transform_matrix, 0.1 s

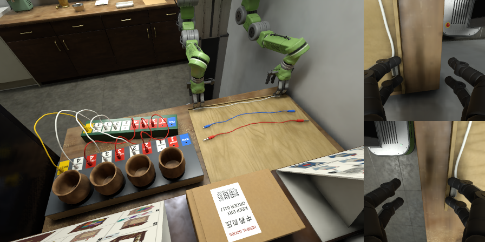R 456 -235 897, -15 0 -99, 99 0 -15, 76, tips 18 -46 147, 18 46 146, -18 45 147, -18 -46 146. L 457 230 897, -15 0 -99, -99 0 15, 76, tips 18 46 146, 18 -46 147, -18 -46 146, -18 45 147. Base. Camera 1165 -421 1544, -66 9 -75, 19 98 -4
right matrix: -0.001 0.989 -0.149 0.456 1.000 0.001 -0.004 -0.235 -0.003 -0.149 -0.989 0.897; gripper: 0.076; thumb: 0.018 -0.046 0.147; index: 0.018 0.046 0.146; middle: -0.018 0.045 0.147; ring: -0.018 -0.046 0.146
left matrix: 0.005 -0.989 -0.147 0.457 -1.000 -0.005 -0.003 0.230 0.003 0.147 -0.989 0.897; gripper: 0.076; thumb: 0.018 0.046 0.146; index: 0.018 -0.046 0.147; middle: -0.018 -0.046 0.146; ring: -0.018 0.045 0.147
base: 0.000 0.000 0.000

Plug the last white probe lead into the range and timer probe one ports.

right matrix: -0.001 0.988 -0.151 0.467 1.000 0.001 -0.002 -0.235 -0.002 -0.151 -0.988 0.897; thumb: 0.018 -0.046 0.146; index: 0.018 0.046 0.147; middle: -0.018 0.047 0.147
left matrix: 0.005 -0.989 -0.146 0.469 -1.000 -0.005 -0.003 0.230 0.003 0.146 -0.989 0.897; gripper: 0.077; thumb: 0.018 0.046 0.147; index: 0.018 -0.047 0.147; middle: -0.018 -0.047 0.146; ring: -0.018 0.045 0.146
